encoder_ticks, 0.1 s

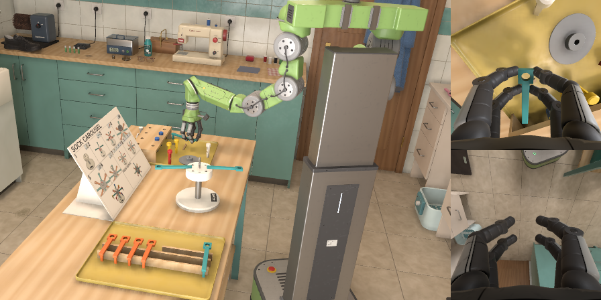R joints 16 -28 87 53 60 -147 -31, 448 -299 1053, 0 0 -100, 26 97 0, 34, tips 18 -25 146, 18 25 146, -18 25 146, -18 -24 147. L joints 53 -5 46 59 42 -128 -52, 320 542 919, -8 1 -100, -72 69 6, 19, tips 18 17 145, 18 -18 145, -18 -12 145, -18 12 145. Torso joints 838. Base. Camera -1646 834 1809, 88 -21 -43, -20 -98 7
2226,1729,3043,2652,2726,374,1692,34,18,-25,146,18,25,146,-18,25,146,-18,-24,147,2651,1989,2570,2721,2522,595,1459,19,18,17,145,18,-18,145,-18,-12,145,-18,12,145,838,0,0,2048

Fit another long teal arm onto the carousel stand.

2226,1729,3042,2651,2726,374,1692,34,18,-25,146,18,25,146,-18,25,146,-18,-25,147,2651,1989,2575,2720,2527,589,1462,4,18,-15,125,18,26,112,-18,18,128,-18,-19,128,838,0,0,2048
